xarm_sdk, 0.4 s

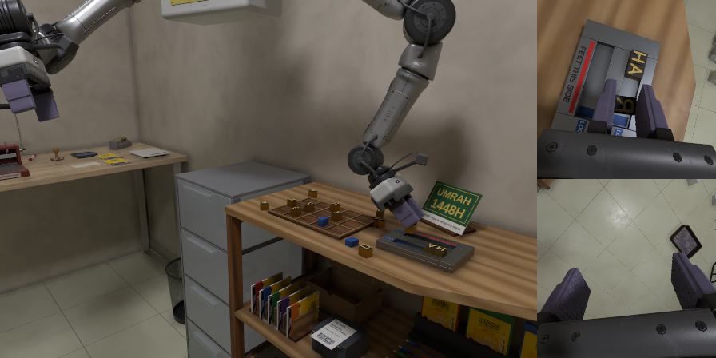R 517 -32 1203, 0 35 -94, 72 65 24, 94. L 17 562 945, 7 71 -70, 100 -9 1, 25. Camera 889 738 1260, -81 -53 -26, -55 84 0
right.set_servo_cartesian([517.4, -32.2, 1202.7, 165.4, -14.5, 135.8])
right.set_gripper_position(850)
left.set_servo_cartesian([16.7, 562.0, 944.9, 179.6, -45.5, 85.1])
left.set_gripper_position(226)

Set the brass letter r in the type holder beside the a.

right.set_servo_cartesian([517.3, -32.4, 1202.7, 165.4, -14.5, 135.8])
left.set_servo_cartesian([30.9, 590.3, 934.2, 179.7, -45.5, 77.9])
left.set_gripper_position(0)
